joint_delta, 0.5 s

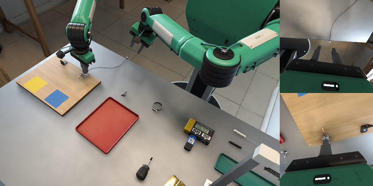R joints 76 59 -86 97 -98 83 37, 591 -366 46, 0 1 -100, 4 -100 -1, 0. L joints 89 -12 -97 100 -102 67 -59, 348 -268 102, 3 -32 -95, 11 -94 33, 38. Torso joints 594. Base. Camera 964 237 750, -50 -37 -78, -66 75 7

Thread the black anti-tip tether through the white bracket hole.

R500500500500500500501500 L446442446427446455506500 B500500500
